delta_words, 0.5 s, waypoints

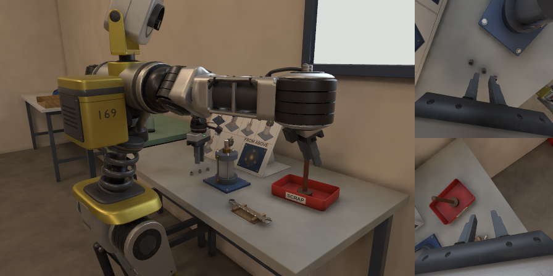R 277 274 774, 39 91 11, 27 0 -96, 32. L -40 415 1178, 0 100 0, -50 0 -86, 22. Base. Camera 473, 0 26 96, 100 2 0

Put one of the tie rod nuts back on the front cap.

R right 0 L right 1 down 39 away 1 ccw 1 B500500500
